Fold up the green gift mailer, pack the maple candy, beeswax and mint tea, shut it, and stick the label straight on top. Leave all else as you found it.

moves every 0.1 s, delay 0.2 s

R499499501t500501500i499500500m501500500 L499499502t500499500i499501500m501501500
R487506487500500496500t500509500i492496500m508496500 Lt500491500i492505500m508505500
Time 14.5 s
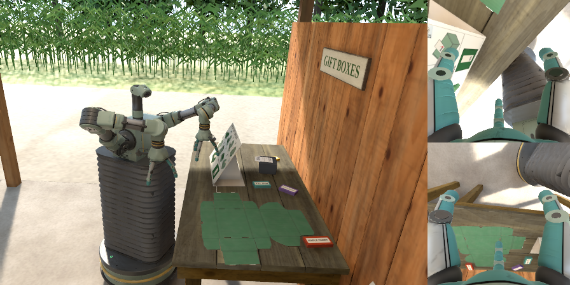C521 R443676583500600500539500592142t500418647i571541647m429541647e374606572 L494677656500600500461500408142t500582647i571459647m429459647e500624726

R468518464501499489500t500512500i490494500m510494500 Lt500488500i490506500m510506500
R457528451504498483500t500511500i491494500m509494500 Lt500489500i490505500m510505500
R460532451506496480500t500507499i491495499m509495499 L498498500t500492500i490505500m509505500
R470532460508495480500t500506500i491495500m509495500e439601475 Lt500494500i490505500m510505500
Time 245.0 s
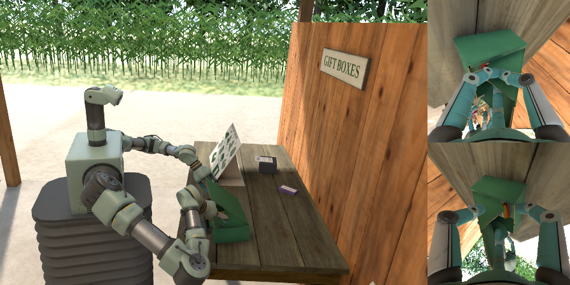C521 R514692521546574549414523546070t500460646i539523646m462522647e494667425 L513698586563571470564474573000t500505646i507498645m491492647e420663647

R493428513484518524500
R491441537484520520500
R490462559485520516500
R489481573487519512500
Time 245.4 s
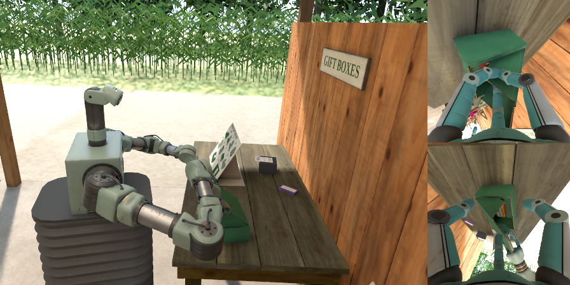C521 R512673515528590532416507554094t500445646i548528647m452528647e505638430 L513698586563571470564474573000t500505646i507498645m491492647e420663647

R490494581488517510500e506464606
R490500580490515508500e498478602
R490504576493512506500
R490508569495508503500
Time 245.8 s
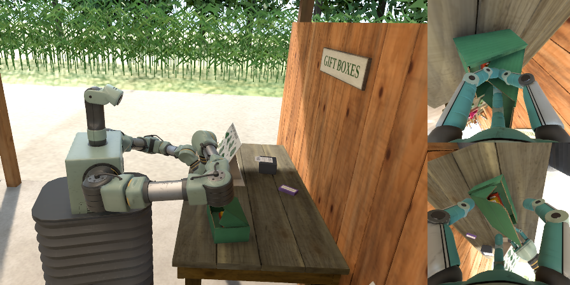C521 R508664538517598509430505571094t500445646i548528647m452528646e509614468 L513698586563571470564474572000t500505646i507498645m491492647e420663647

R491510563
R492510549
R495506530
R497502513
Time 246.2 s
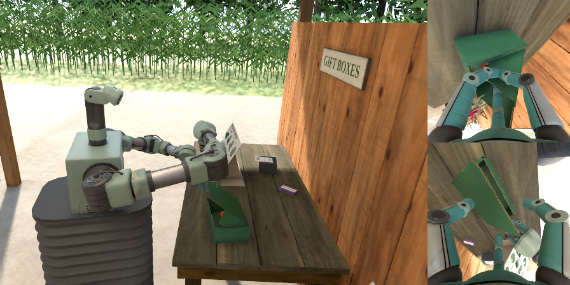C521 R504667560514599501437508577094t500445646i548528647m452528646e504613492 L513698586563571469564474572000t500505646i507498645m491492647e420663646

hold
R499499499501500500500
hold
hold
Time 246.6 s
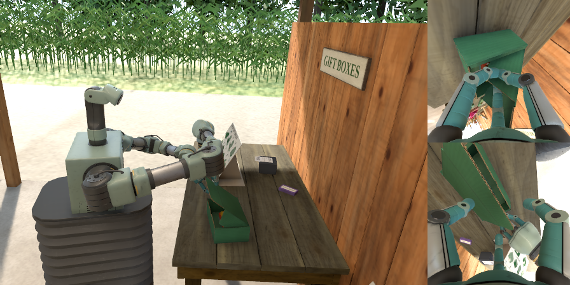C521 R503668566514599502437508577094t500445646i548528647m452528646e503614495 L513698586563571470564474572000t500505646i507498645m491492647e420663646

hold
hold
R498498498
hold
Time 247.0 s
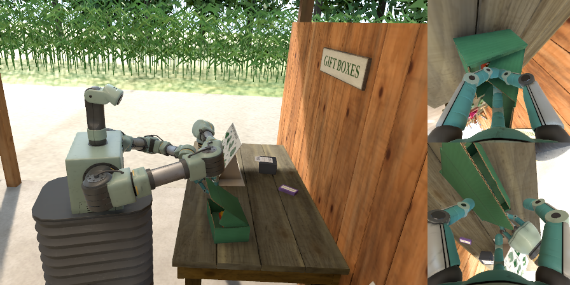C521 R503668566514599502437507577094t500445646i548528647m452528646e503614495 L513698586563571470564474572000t500505646i507498645m491492647e420663646

hold
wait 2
L499498499500501500500t500493496i491504495m510508494
L498497499499502500500t500501500i499500500m501500500
L498497499499502499500t500501500i501499500m499499500
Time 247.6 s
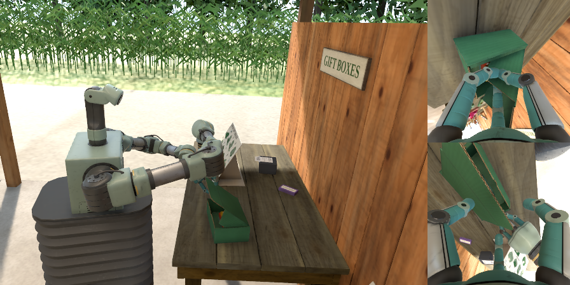C521 R503668566514599502437507577094t500445646i548528647m452528646e503614495 L513698586563571470564474572000t500505646i507498645m491492647e420663647

R499499498 L495495498499502499500t500502500i502498500m498499500
L484492497t500503499i503498499m497498499
L473489499t500508500i506495500m493497499
L471487512t500517500i515489500m487494499
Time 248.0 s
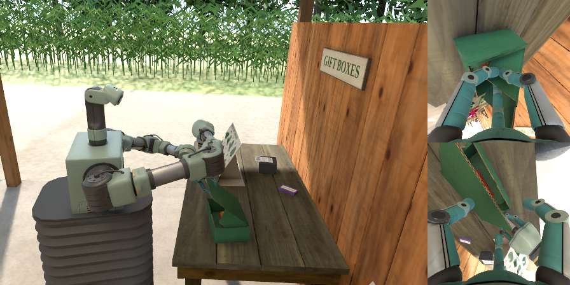C521 R503668566514599502437507577095t500445646i548528647m452528646e503614495 L512698586563571468565475571006t500509646i509497646m489491648e419663647

R497500498 L476488528500501501500t500521501i524483500m482492500
R489509497 L491491541502503508500t500523500i524485500m478489500
R480520496 L507495545504507515500t500526500i523487501m477488500
R473530496e503523501 L528495532508520515500t500523500i517490501m481490500
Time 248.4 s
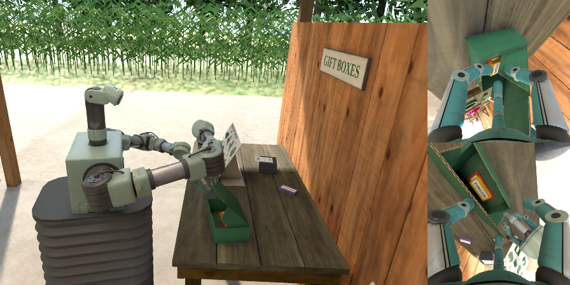C521 R503668566514599502437507577095t500445646i548528647m452528646e503614494 L504694591562571467566475571044t500528647i527484646m474484647e410658652

R472536495 L546495516512533510500t500515500m488494499
R473539495 L557493500515545503500
R475541495 L562493491516550497500
R477541496m500501501 L563493486516552494500
